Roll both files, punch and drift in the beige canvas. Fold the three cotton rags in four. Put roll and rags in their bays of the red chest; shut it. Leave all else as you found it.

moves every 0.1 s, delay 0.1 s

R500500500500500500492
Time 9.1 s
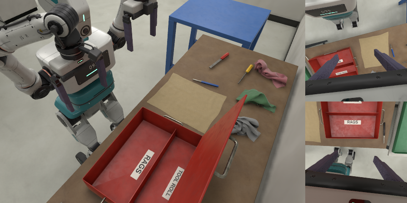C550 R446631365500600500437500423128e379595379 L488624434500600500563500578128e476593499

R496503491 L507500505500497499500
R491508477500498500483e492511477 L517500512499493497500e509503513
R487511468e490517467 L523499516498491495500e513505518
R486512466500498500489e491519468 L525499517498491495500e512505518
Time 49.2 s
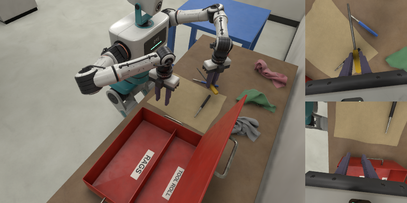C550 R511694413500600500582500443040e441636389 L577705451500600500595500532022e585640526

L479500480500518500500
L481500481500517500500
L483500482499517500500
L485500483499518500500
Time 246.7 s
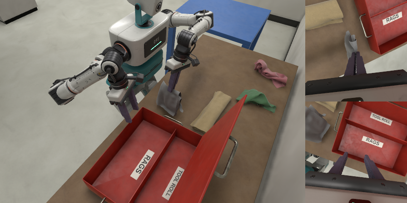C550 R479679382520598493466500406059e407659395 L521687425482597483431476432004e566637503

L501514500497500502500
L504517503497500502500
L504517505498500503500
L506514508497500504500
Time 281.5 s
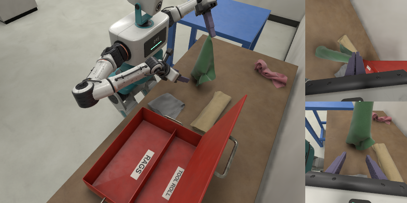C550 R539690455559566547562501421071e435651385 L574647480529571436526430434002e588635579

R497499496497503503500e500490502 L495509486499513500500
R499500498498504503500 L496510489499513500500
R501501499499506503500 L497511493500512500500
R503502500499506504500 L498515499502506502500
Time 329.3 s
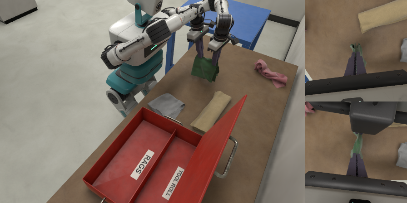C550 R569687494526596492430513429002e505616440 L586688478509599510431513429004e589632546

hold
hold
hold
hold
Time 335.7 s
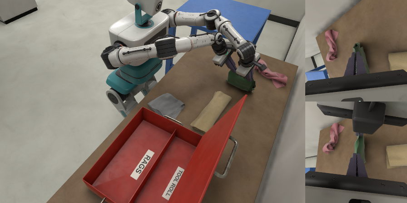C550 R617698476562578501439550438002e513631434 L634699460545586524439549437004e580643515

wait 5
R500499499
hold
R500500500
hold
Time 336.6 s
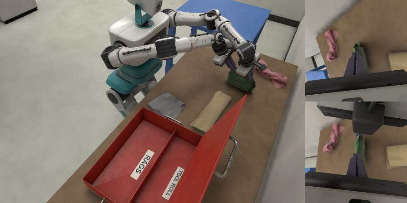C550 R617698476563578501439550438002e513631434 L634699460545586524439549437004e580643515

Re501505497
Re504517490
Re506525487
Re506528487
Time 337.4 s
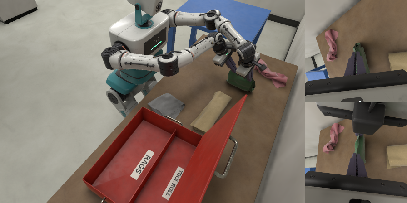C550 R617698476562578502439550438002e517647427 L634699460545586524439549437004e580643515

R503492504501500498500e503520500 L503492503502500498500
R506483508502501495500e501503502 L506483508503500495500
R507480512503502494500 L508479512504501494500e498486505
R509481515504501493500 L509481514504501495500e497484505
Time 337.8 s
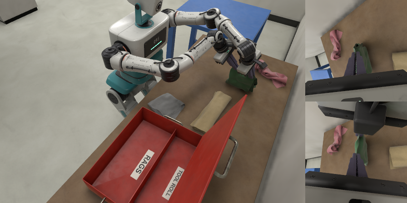C550 R619693478566575503441554440002e518655427 L636694463549583527442554439004e580641516

R512488518505501493500 L512488517505500495500e499488507
R514496521506500494500 L514496521506500494500
R518500525506500493500 L517500525507500494500
R520500527507500493500 L519501527507500494500
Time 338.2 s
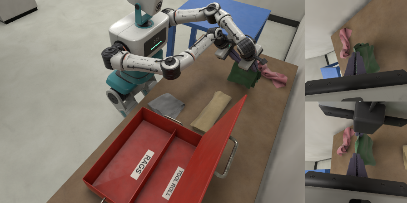C550 R625689486573568508446564445002e520656431 L641690471556576533446563445004e580636519

R519501527507500493500 L519501527507500493500
R518501526507500493500 L518501526507499493500
R514502521507500493500e504508511 L514502520507499494500
R510502514506500493500 L510503514506500494500
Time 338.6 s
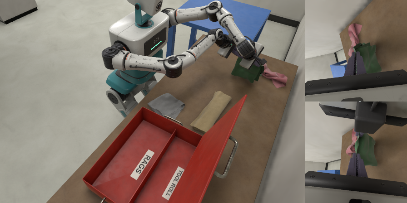C550 R633690498579560514452574453002e523660439 L650690483563567541453574451004e583636525

R504503505504499496500 L505504506504500496500
R499506499501499499500 L500506499501500499500
R497510494 L496510494
R495513492499500501500 L494512492499500501500
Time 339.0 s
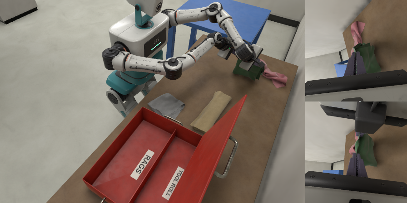C550 R634692500582555517456578455002e523663439 L651693484565562543456578455004e584638526

R493513490 L493512490
R492513488499500502500 L493512488498500501500
R491513487499500502500 L491513487498500501500
R490512486498500502500 L490512486498501502500
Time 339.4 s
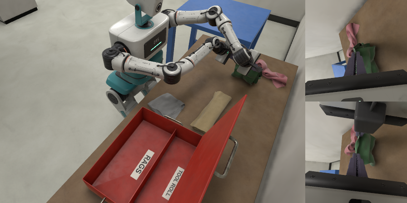C550 R631698495581557516455577454002e522666434 L648698480564564542455576453004e583641522

R488511484498500502500 L488511483498501502500
R487511482498500503500e492500483 L487512482498500502500
R486512480498500503500e491499481 L486512481498500502500
R486513481497500502500e490501481 L486513481498500502500
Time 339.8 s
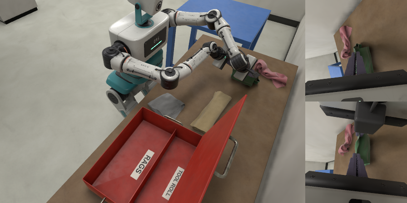C550 R626702488579560514452574452002e519668427 L643703472562567540453573451004e582643517

R488514482497500503500e492502486 L487514481497500503500e493509487
R489512482496500505500 L488512481495500505500e495504488
R488515482495500506500 L488514482495500506500
R489516482495500506500 L489516482495500506500
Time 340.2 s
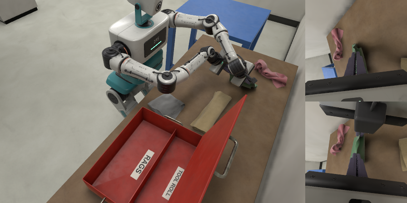C550 R620709479575565511449568448002e515667421 L637710464558573536449567447004e579647511

R490515482495499506500 L490515482495500505500
R489514483495499506500 L489514483494499505500
R488514484495500505500 L488514484495500505500
R487514484496500504500 L488513484496500504500
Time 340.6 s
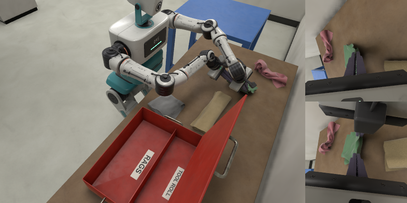C550 R615715472569572506444560443002e513668417 L632716456551580531444558441004e576652507

R487514484497500503500 L487513484497500503500
R488513485498500503500e492501490 L487513484497500502500
R489511487497500503500e494497492 L489512487497500502500
R491509489497500503500 L491509489497500502500
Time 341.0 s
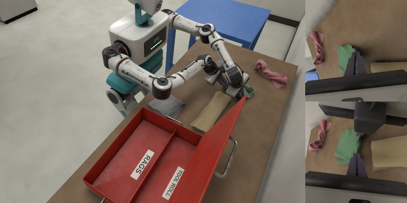C550 R610721465566575503441554440002e510669413 L626722449548583527442553439004e573656503

R494506493 L494506493
R498501497499500501500 L498501497499500501500
hold
hold
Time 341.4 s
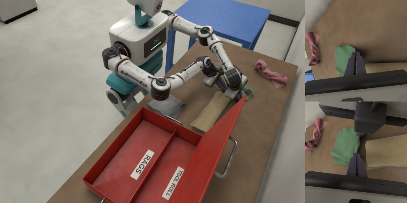C550 R607723462564577501440552439002e508668411 L624724447546585525440551438004e572658501

hold
R500500500500500500510 L500499500500500500510
R500499500500500500520 L500499500500500500518
R499499500 L500499500
R498498500500500500519 L499497499500500500520
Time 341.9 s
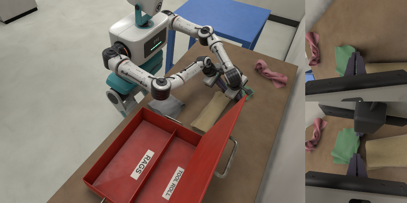C550 R607723462564577501440551439005e509668411 L624724447546585525440551438004e572658501

R496492500 L496491497
R493486500 L493486495
R488481500 L491480495e494487497
R485478499500499501508 L492476497499500500506
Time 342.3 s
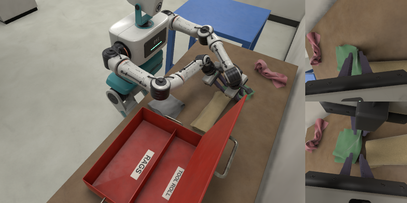C550 R606720462564577501440551439024e508667410 L622720446546585525440551438024e571656501

R478479500499494503500 L496476504494497501500
R470481501498488506506 L502478513487493502503
R463482501497485508500 L507478521484492502500
R458483501497485508506 L508478526484492502503
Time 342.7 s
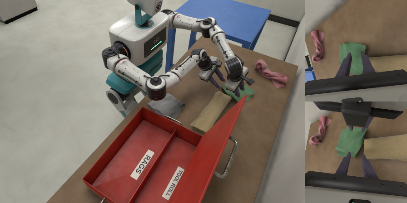C550 R596710462561579506444548433038e502661405 L621710447544588519443544430033e576647508

R461486501497485508500e482486487 L508481524484492502500e524482552
R468488500498486508500 L507485519485492503500e517488544
R482494500499491505500 L504492511491495502500e509494526
hold
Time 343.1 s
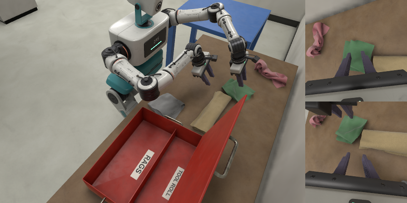C550 R579704463549586515455539420044e495655399 L624702457541591502451523416036e587639531

R499501500
hold
R499499501500499500504 L501500503499498501503
R493498501498493498500 L506498513493485503500
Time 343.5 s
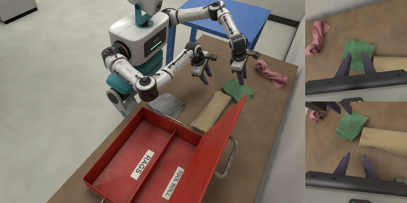C550 R578703463547587516457539418044e494655398 L624701458540592500452521415036e588639533

R487496500496486497508 L512495525488471505506
R483493500496484496500 L517493534485466506500
R480492501497484496506 L519493539485465506509e508500539
R478493501496483496500 L520493541485465506500e505500541
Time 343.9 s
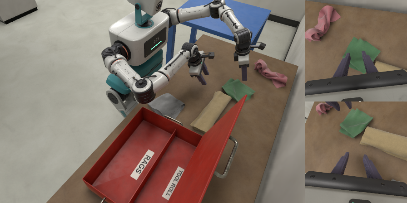C550 R574702463548586519470536412052e489655395 L628700466535593499479507403042e591639542

R478493501496483496504 L521493541485465506503e504503541
R480493501496484496500 L521495540485465507500e503506538
R482495501496484496500 L521497538485464506500e501506536
R484496501497485494500 L520499537487464505500e499506532
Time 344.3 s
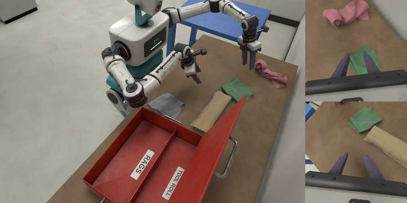C550 R563698463548583527499531405060e481656390 L638696486528596492539482410048e593641561

R486497501499486492503 L520500536488463504504e498505527
R487497501500487491500 L520502535489462503500e497506525
R488496501499487491500 L521504534489462503500e497507523
R488497501499486491500 L521505533489463503500e497506520
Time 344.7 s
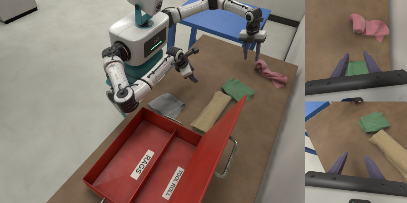C550 R557696464551578536524527407063e472660387 L647696502527596489582471451052e592643574

R490498501499486491503 L520505532489463503504
R491499501499487491500 L518505528489462503500
R492498502499488491500 L517507525489463503500
R494498501499490491500 L517509521490467503500
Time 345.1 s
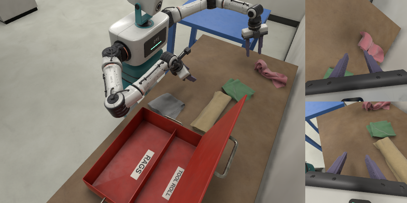C550 R552695464553572545546520414066e463665384 L656699516529595488596472509056e591647582

R495499501500492492500 L516511518491471503500
R496500501500494492500 L516513516491473503500e499503504
R497500501499495492500 L515515515490473503500
R497500501499494492500 L514516513491473502500
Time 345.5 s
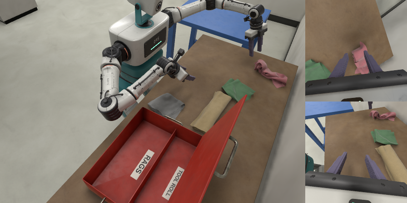C550 R549695465556565551559512420066e456669383 L663704524530595488581482555056e590649585

R498500500500494492500 L512516512491473502503
R498500500500494492500 L510513509491473502500
R498500501500495492500 L508510508491475502500
R499500501500497495500 L505506504494485501500
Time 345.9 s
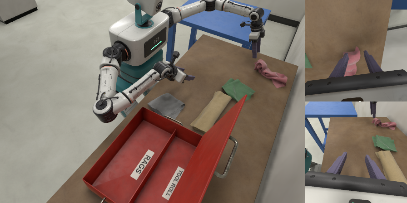C550 R548695465559558556567503426066e450672383 L669710530531594487551494586056e590652587

L502502502498495501500
hold
hold
hold
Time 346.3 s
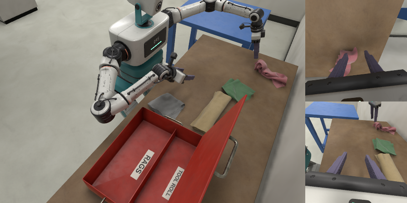C550 R548695465560556557569500428066e448673383 L670712531532594487539500592059e591653587

hold
L501505499502505502495
L502511498503509504491
L503514498503510505500
L504515498503511505487
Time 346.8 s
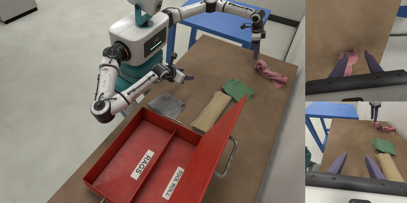C550 R548695465560556557569500428066e448673383 L670714530528595487545499589059e592654584

L504515498503511505500
L503516498503510505500
L503515497
L504514497
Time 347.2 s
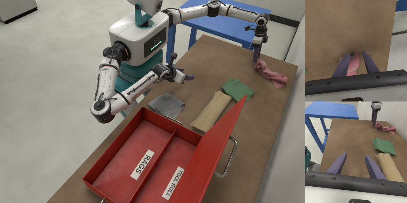C550 R548695465560556557569500428066e448673383 L672720530519597487558499582046e595656575

L504513498500500500500e502501492
L503511498e501501494
L502505499
L500502500
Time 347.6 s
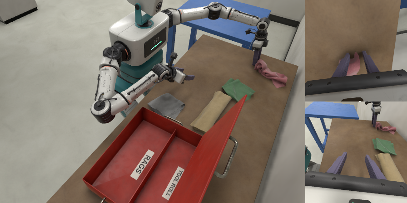C550 R548695465560556557569500428066e448673383 L673726529517598488560500580046e596658571

hold
L500500500500500500490
L500500500
hold
hold
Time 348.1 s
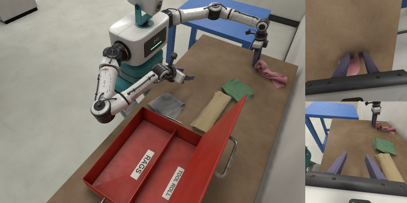C550 R548695465560556557569500428066e448673383 L674727528517598488560500580046e596658571

L500500500500500500491
hold
L500500500500500500491
hold
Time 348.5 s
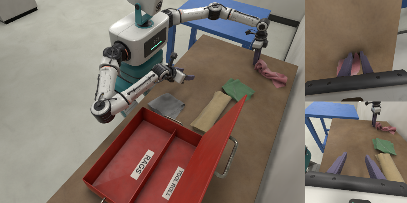C550 R548695465560556557569500428066e448673383 L674727528517598488560500580027e596658571

hold
hold
L500500500500500500491
hold
hold
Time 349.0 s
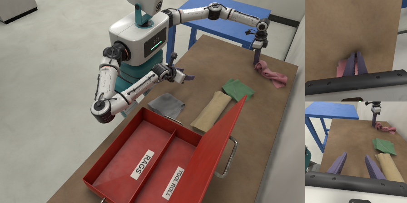C550 R548695465560556557569500428066e448673383 L674727528517598488560500580008e596658571

hold
L500500500500500500495
hold
hold
hold
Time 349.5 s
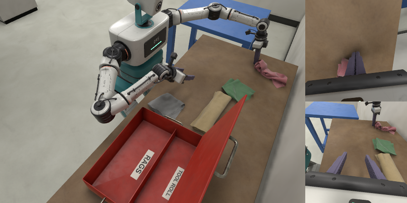C550 R548695465560556557569500428066e448673383 L674727528517598488560500580002e596658571

hold
L500499500
hold
L500499500
L500498500
L498492500500501499500
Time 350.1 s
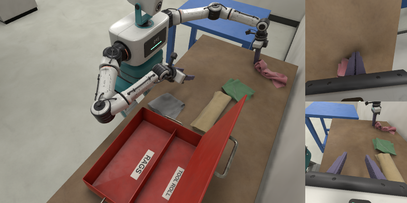C550 R548695465560556557569500428066e448673383 L674727528517598488560500580002e596658571

L496485501500503498500
L495481502500503498500
L495480501499503499500
L495482501499503499500
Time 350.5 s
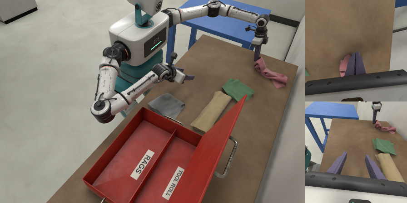C550 R548695465560556557569500428066e448673383 L672720529519597487563498578002e595656575

L496485500500503499500
L498492500
hold
L500500500
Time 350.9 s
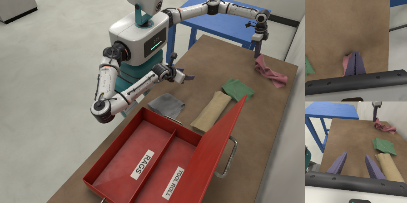C550 R548695465560556557569500428066e448673383 L671715529520597486566498576002e594654578

hold
L499498501500501499500
L497489502499503496500
L494479503498505494500
L492471503498507494500
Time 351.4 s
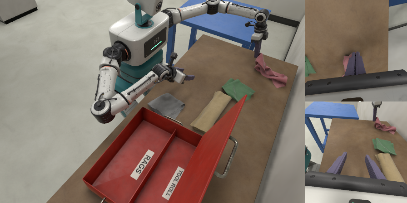C550 R548695465560556557569500428066e448673383 L670713529522596485567496574002e593653581

L491467504499507493500e490491521
L489465504499507493500e489491521
L488463505498507493500e489495521
L488462505498507494500e490495517
